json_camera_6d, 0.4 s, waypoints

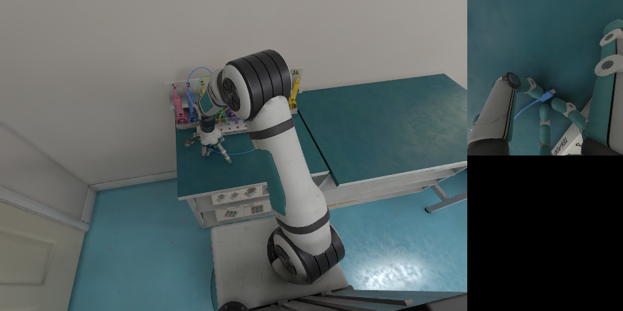R -107 -30 926, 0 57 82, 40 -75 52, 22, tips 0 -19 133, 113 -36 129, 11 15 133, -11 15 133, -113 -37 129. Base. Head -10 56. Camera 756, 0 -56 -83
{"arm": {"position": [-0.107, -0.030, 0.926], "rotation": [-0.917, -0.330, 0.224, 0.399, -0.754, 0.523], "gripper": 0.022, "thumb": [0.000, -0.019, 0.133], "index": [0.113, -0.036, 0.129], "middle": [0.011, 0.015, 0.133], "ring": [-0.011, 0.015, 0.133], "little": [-0.113, -0.037, 0.129]}, "base": [0.000, 0.000, 0.000], "head": [-0.172, 0.973]}

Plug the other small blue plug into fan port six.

{"arm": {"position": [-0.104, -0.026, 0.931], "rotation": [-0.903, -0.355, 0.243, 0.430, -0.742, 0.515], "gripper": 0.021, "thumb": [0.000, -0.018, 0.133], "index": [0.113, -0.036, 0.129], "middle": [0.010, 0.014, 0.133], "ring": [-0.011, 0.014, 0.133], "little": [-0.113, -0.037, 0.129]}, "base": [0.000, 0.000, 0.000], "head": [-0.172, 0.973]}
